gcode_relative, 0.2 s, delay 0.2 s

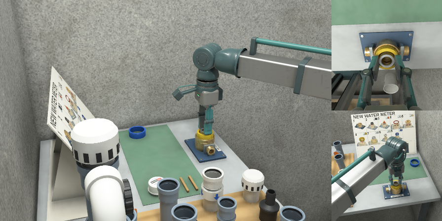R 535 -551 82, 1 0 -100, 1 -100 0, 31. Camera 924 369 594, -25 -87 -42, -96 28 -1

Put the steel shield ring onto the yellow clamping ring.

G91 G1 X0.0 Y0.0 Z0.0 A0.0 B0.0 C0.0 S46.2
